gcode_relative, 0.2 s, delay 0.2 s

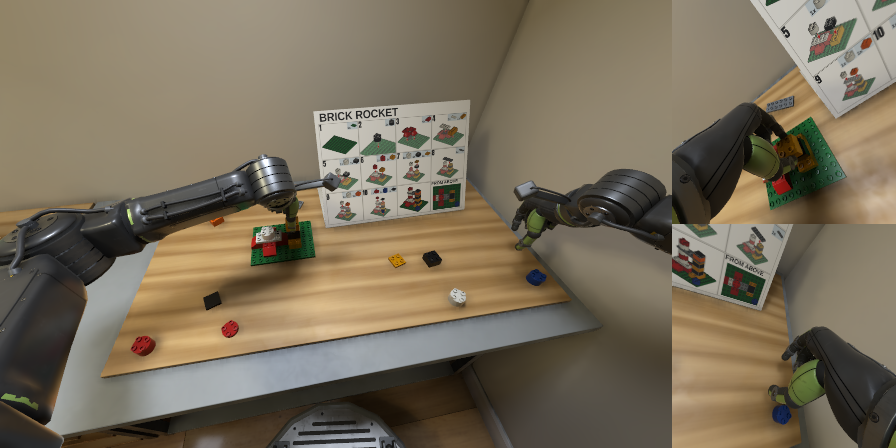R 460 -426 103, 0 1 -100, 94 -34 0, 27, tips 15 17 125, 15 76 125, 7 43 74, -10 40 66, -21 40 59. L 536 90 90, 0 1 -100, -99 -15 0, 14, tips 15 -26 124, 15 -66 125, 7 -45 63, -10 -43 56, -22 -42 51. Base. Head -2 46. Camera 102 -4 525, 69 -2 -72, -3 -100 0

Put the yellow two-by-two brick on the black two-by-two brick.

T1 G91 G1 X0.0 Y0.0 Z0.0 A0.0 B0.0 C0.0 S27.7
T2 G91 G1 X2.6 Y-0.1 Z-5.5 A0.0 B0.0 C0.0 S0.0
